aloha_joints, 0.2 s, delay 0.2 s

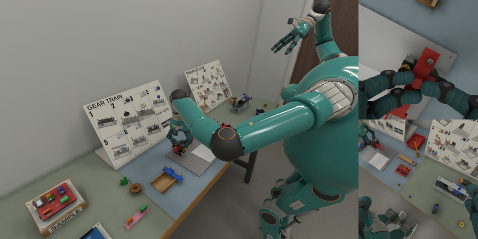R joints 66 91 13 136 -56 90 -48, 287 -199 405, 45 44 -78, 61 -79 -9, 126, tips 0 -75 146, 12 74 147, -12 74 147. L joints 49 71 -31 94 -102 96 52, 469 398 59, -1 0 -100, 91 40 -1, 1, tips 0 11 129, 12 -13 131, -12 -2 127. Torso joints 466. Base. Camera 30 897 589, 57 -64 -51, -76 -65 -2
[0.858, 1.236, -0.539, 1.649, -1.785, 1.671, 0.910, 0.01, 0.000, 0.011, 0.129, 0.012, -0.013, 0.131, -0.012, -0.002, 0.127, 1.143, 1.593, 0.224, 2.381, -0.985, 1.570, -0.836, 1.00, 0.000, -0.075, 0.146, 0.012, 0.074, 0.147, -0.012, 0.074, 0.147, 0.466, 0.000, 0.000, 0.000]

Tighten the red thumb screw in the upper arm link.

[0.872, 1.282, -0.593, 1.676, -1.745, 1.628, 0.039, 0.00, 0.000, 0.001, 0.123, 0.012, -0.001, 0.125, -0.012, 0.000, 0.126, 1.147, 1.594, 0.222, 2.382, -0.984, 1.569, -0.835, 1.00, 0.000, -0.075, 0.146, 0.012, 0.074, 0.147, -0.012, 0.074, 0.147, 0.466, 0.000, 0.000, 0.000]
